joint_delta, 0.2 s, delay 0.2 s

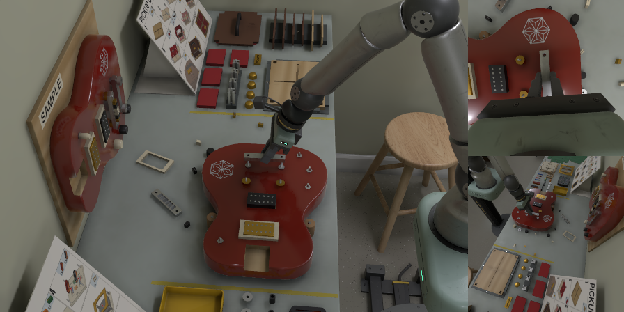R joints 31 24 6 123 37 14 -61, 505 -185 102, 41 0 -91, 1 -100 0, 17. Torso joints 506. Base. Camera 458 931 1207, 8 -70 -70, -100 -10 -2

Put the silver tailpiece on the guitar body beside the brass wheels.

R517516521502510481484483
